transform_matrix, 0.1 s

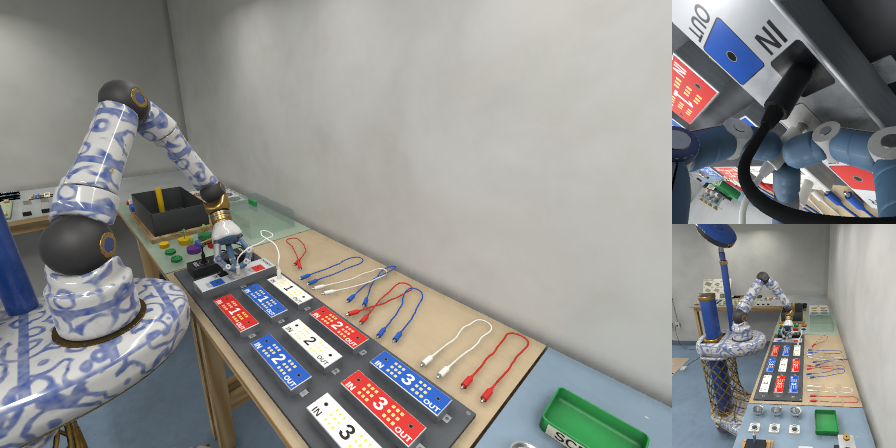R 392 85 57, -6 -61 -79, 96 18 -21, 6, tips 0 -11 133, 7 4 129, -11 9 133. Base. Camera 53 -718 538, 62 69 -37, 75 -66 1
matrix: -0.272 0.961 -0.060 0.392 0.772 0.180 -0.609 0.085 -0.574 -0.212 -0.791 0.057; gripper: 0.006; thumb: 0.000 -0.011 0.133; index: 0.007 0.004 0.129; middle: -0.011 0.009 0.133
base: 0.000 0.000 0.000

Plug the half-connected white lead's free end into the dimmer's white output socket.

matrix: -0.272 0.960 -0.060 0.392 0.773 0.181 -0.608 0.086 -0.573 -0.212 -0.791 0.055; gripper: 0.000; thumb: 0.000 -0.004 0.129; index: 0.007 0.004 0.128; middle: -0.005 0.003 0.128
